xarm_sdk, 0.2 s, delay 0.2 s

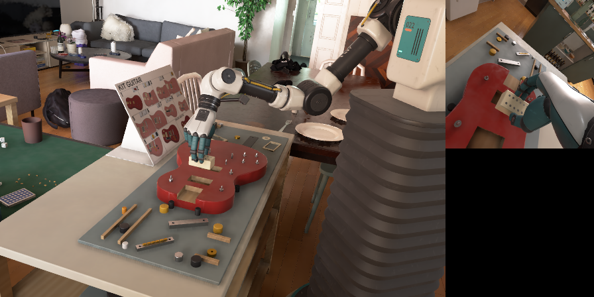R 579 -167 123, 0 -1 -100, 61 79 -1, 33, tips 15 23 124, 23 71 125, 7 71 125, -10 42 56, -22 42 51. Base. Camera 873 836 604, -31 -86 -40, -95 30 9
arm.set_servo_cartesian([578.8, -167.2, 123.3, -179.5, 0.0, 142.4])
arm.set_gripper_position(292)
arm.move_thumb(14.9, 22.9, 123.9)
arm.move_index(23.5, 70.9, 125.1)
arm.move_middle(6.5, 71.0, 125.0)
arm.move_ring(-10.4, 42.1, 56.3)
arm.move_little(-21.9, 41.8, 51.1)
base.move(0.0, 0.0, 0.0)

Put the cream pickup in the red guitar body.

arm.set_servo_cartesian([574.0, -170.5, 125.7, -179.7, 0.2, 142.4])
arm.set_gripper_position(161)
arm.move_thumb(16.1, 38.7, 119.9)
arm.move_index(22.5, 62.2, 123.2)
arm.move_middle(6.0, 62.7, 122.3)
arm.move_ring(-10.1, 42.0, 56.4)
arm.move_little(-21.3, 40.9, 51.7)
base.move(8.5, 4.2, 1.9)
